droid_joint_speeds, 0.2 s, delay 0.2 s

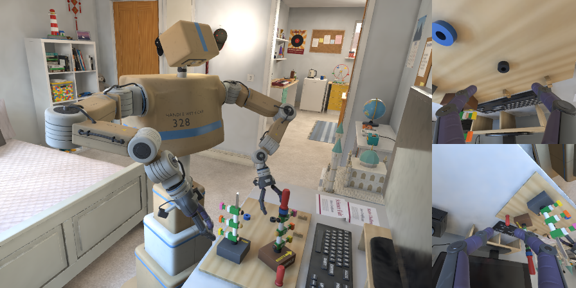R joints 90 55 -98 103 -48 1 -6, 470 -235 981, 33 45 -83, -81 59 0, 36, tips 0 -26 146, 0 26 147. L joints 67 48 -118 117 -20 -55 30, 365 255 809, 52 -7 -85, 13 99 0, 98, tips 0 58 146, 0 -57 146. Torso joints 558. Base. Camera 939 -694 1464, -67 66 -33, 69 72 5

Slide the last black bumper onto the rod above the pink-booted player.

[0.00, 0.00, 0.00, 0.00, 0.00, 0.00, 0.00, 0.72, 0.000, 0.000, 0.000, 0.000, 0.000, 0.000, 0.00, 0.00, 0.04, 0.02, -0.12, -0.02, 0.09, 0.22, 0.000, 0.000, 0.000, 0.000, 0.000, 0.000, 0.000, 0.000, 0.000, 0.00]
